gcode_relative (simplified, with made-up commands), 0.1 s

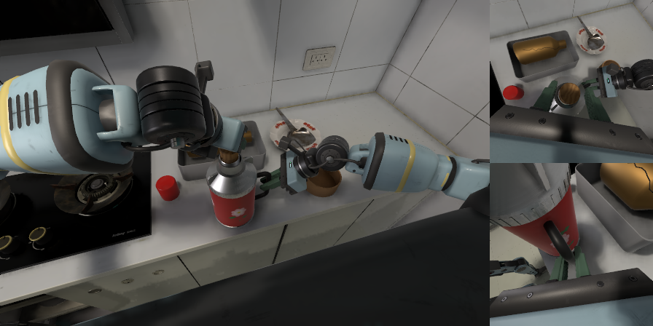R 455 -174 101, 26 66 -70, 93 -36 0, 14. L 450 -75 303, 50 -38 -78, -60 -80 1, 53. Base. Head -16 49. Camera 125 -21 610, 63 -18 -76, -27 -96 0

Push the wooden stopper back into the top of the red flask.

T1 G91 G1 X0.0 Y0.0 Z0.0 A0.0 B0.0 C0.0 S0.4
T2 G91 G1 X0.0 Y0.0 Z0.0 A0.0 B0.0 C0.0 S19.9
